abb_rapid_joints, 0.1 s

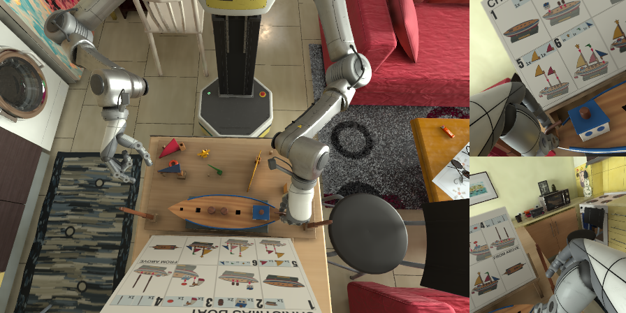R joints 44 61 -44 113 27 -60 122, 751 -255 1123, 49 59 -64, 77 -64 -1, 29, tips 14 20 134, 17 82 135, 7 47 80, -11 43 71. L joints 60 31 -46 74 36 -66 54, 850 157 1011, 8 -14 -99, -99 -8 -7, 2, tips 16 -35 134, 18 -58 136, 7 -48 68, -11 -47 60. Torso joints 782. Base. Camera 931 9 1767, -33 0 -94, -2 100 0
T_ROB_R: MoveAbsJ [44.4,60.5,-43.6,113.0,26.6,-60.1,122.4], vmax, fine, tool0;
T_ROB_R: g_MoveTo 28.6;
T_ROB_R: Set_thumb [13.5,19.7,133.7];
T_ROB_R: Set_index [16.6,81.8,135.0];
T_ROB_R: Set_middle [6.9,47.2,80.1];
T_ROB_R: Set_ring [-10.6,43.2,71.2];
T_ROB_L: MoveAbsJ [59.9,31.3,-46.4,73.7,35.7,-66.5,54.5], vmax, fine, tool0;
T_ROB_L: g_MoveTo 1.9;
T_ROB_L: Set_thumb [16.0,-35.0,134.0];
T_ROB_L: Set_index [17.8,-57.9,136.2];
T_ROB_L: Set_middle [7.2,-48.3,67.9];
T_ROB_L: Set_ring [-10.8,-46.9,60.2];
Set_torso [782.1];
Set_base [0.0,0.0,0.0];

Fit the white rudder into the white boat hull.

T_ROB_R: MoveAbsJ [44.4,60.5,-43.7,112.9,26.6,-60.1,122.4], vmax, fine, tool0;
T_ROB_R: g_MoveTo 29.0;
T_ROB_R: Set_thumb [14.0,20.4,133.8];
T_ROB_R: Set_index [16.6,81.2,135.4];
T_ROB_R: Set_middle [6.9,47.5,79.9];
T_ROB_R: Set_ring [-10.7,43.7,70.6];
T_ROB_L: MoveAbsJ [59.5,31.1,-46.5,73.3,35.4,-65.8,54.5], vmax, fine, tool0;
T_ROB_L: g_MoveTo 0.0;
T_ROB_L: Set_thumb [20.0,-74.9,115.0];
T_ROB_L: Set_index [26.6,-15.5,110.0];
T_ROB_L: Set_middle [7.2,-48.0,68.1];
T_ROB_L: Set_ring [-10.8,-46.2,60.6];
